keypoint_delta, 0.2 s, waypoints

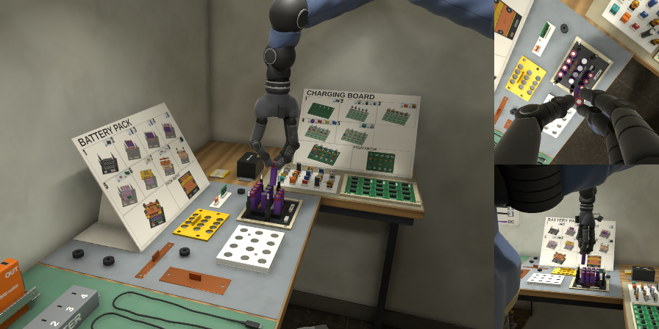R 74 346 954, -2 100 -1, 98 2 20, 4, tips 0 -14 176, 15 14 178, -15 11 178. Base. Camera 1320, 0 35 94, 100 -1 0

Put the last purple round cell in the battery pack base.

R526505541505501503496500501t500510496i500492497m500493497 B500500500
